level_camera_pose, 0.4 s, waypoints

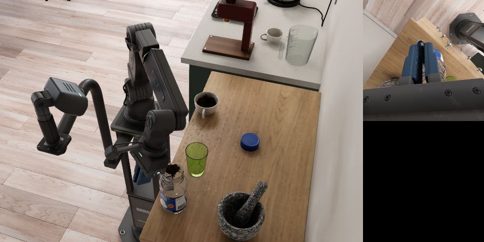R -107 825 600, -28 94 -17, -53 0 85, 8. Camera 1976, -1 72 70, 100 1 0
R473706400472594483447500585008

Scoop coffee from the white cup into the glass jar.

R476702402449580469447500585000
